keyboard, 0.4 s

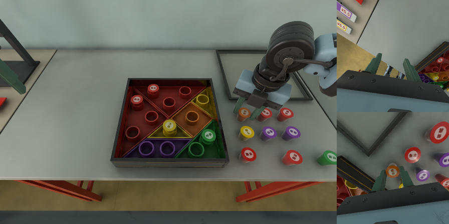R 223 382 268, 0 100 0, 86 0 -51, 37. L -341 242 219, 1 100 0, 91 -1 41, 60. Base. Head 0 55. Camera 419, 0 82 58, 100 0 0

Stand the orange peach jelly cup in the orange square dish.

R> a1 r5 x5
